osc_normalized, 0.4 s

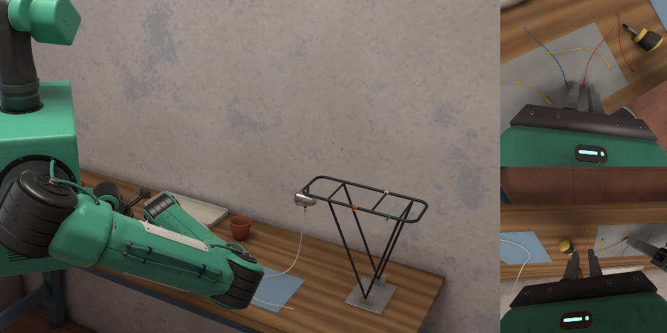R 390 234 851, 28 41 -87, -82 57 0, 18. L 315 369 795, 49 6 -87, 13 -99 0, 18. Camera 142 -1233 1796, 26 87 -42, 96 -27 3

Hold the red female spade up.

[0.000, 0.000, 0.000, 0.000, 0.000, 0.000, 0.67, 0.032, -0.002, -0.048, -0.011, -0.009, -0.028, 0.67]
